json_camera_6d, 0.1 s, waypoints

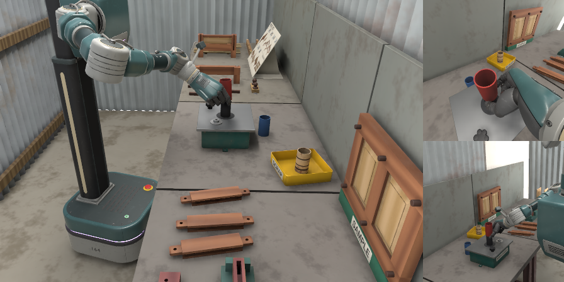R 46 -141 1262, 49 51 71, 62 38 -69, 17, tips 16 24 123, 15 68 124, 7 45 62, -10 43 56, -22 42 51. Base. Camera 634, 1 -87 -48
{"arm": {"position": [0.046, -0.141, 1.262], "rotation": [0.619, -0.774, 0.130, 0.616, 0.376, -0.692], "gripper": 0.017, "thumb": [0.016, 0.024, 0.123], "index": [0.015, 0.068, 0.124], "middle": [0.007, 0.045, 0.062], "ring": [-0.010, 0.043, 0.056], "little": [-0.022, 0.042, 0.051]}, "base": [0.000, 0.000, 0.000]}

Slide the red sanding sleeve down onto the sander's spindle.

{"arm": {"position": [0.047, -0.141, 1.263], "rotation": [0.622, -0.772, 0.131, 0.619, 0.382, -0.686], "gripper": 0.002, "thumb": [0.017, 0.042, 0.118], "index": [0.018, 0.051, 0.119], "middle": [0.007, 0.045, 0.062], "ring": [-0.010, 0.043, 0.056], "little": [-0.022, 0.042, 0.051]}, "base": [0.000, 0.000, 0.001]}
